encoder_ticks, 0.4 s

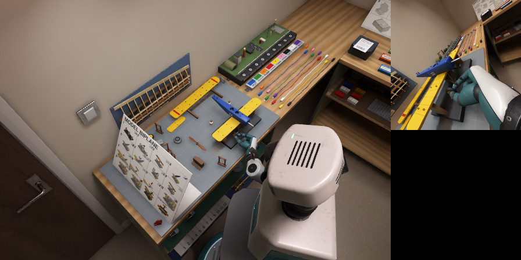R joints -49 26 100 -68 -71 -151, 164 -502 915, 82 -50 -27, -52 -85 -2, 0, tips 15 38 124, 16 57 125, 7 45 63, -10 43 56, -22 42 51. Torso joints 449. Base. Camera 139 264 2071, 17 -54 -82, -97 -25 -4
1486,2339,3190,1277,1246,333,0,15,38,124,16,57,125,7,45,63,-10,43,56,-22,42,51,449,0,0,2048

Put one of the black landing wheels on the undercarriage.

1479,2351,3183,1277,1249,342,0,18,53,119,19,42,119,7,44,63,-11,43,55,-22,42,51,449,0,0,2048
